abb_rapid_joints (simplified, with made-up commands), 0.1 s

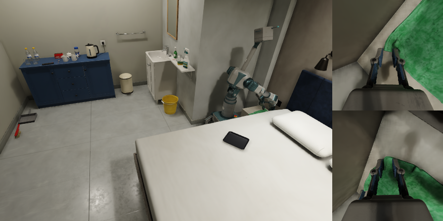R joints 80 13 -119 49 56 -28 128, 665 -135 364, 45 7 -89, -74 -53 -41, 24. L joints 79 1 -122 40 57 -30 28, 666 60 363, 47 -4 -88, -66 -68 -32, 24. Torso joints 133. Base. Camera -1383 -1871 1956, 22 80 -57, 97 -26 0
T_ROB_R: MoveAbsJ [79.9,13.0,-119.1,48.9,55.6,-27.6,128.3], v10, fine, tool0;
T_ROB_R: g_MoveTo 24.2;
T_ROB_L: MoveAbsJ [78.7,1.5,-122.2,40.2,56.7,-30.4,27.7], v10, fine, tool0;
T_ROB_L: g_MoveTo 24.3;
Set_torso [132.8];
Set_base [0.0,0.0,0.0];

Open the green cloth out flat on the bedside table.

T_ROB_R: MoveAbsJ [80.6,13.7,-118.9,50.9,54.5,-28.5,129.4], v80, fine, tool0;
T_ROB_R: g_MoveTo 24.3;
T_ROB_L: MoveAbsJ [79.8,2.4,-122.2,42.8,55.4,-31.4,29.5], v150, fine, tool0;
